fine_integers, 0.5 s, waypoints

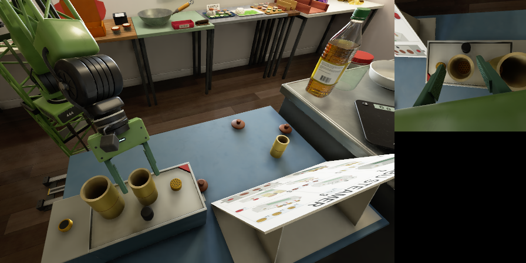R 913 -214 1118, 49 -21 -85, -40 -92 0, 68. Base. Camera 1141 -322 1508, -37 58 -72, 85 53 -1
91273,-21413,111822,28567,-5926,8215,6831,0,0,0

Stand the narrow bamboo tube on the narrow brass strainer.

92736,-16554,116097,28852,-5145,8323,6530,-1,-1,0
